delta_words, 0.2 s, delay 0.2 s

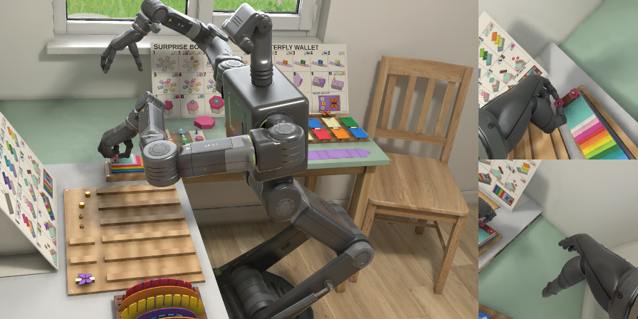R -309 806 1928, 0 100 0, -94 0 -33, 96, tips 15 -12 123, 21 106 124, 4 106 125, -13 107 122, -28 104 102. L -289 1002 1663, 0 100 0, 99 0 15, 8, tips 18 -30 107, 18 -61 108, 6 -45 64, -10 -42 58, -22 -41 53. Base. Camera 1060, 5 50 86, 99 -10 0

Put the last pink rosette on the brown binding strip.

R right 0 tipaway 0 L left 1 down 2 away 1 tipaway 0 close 8t500496497i501505498m500500500r500501500l501500500 B500500500
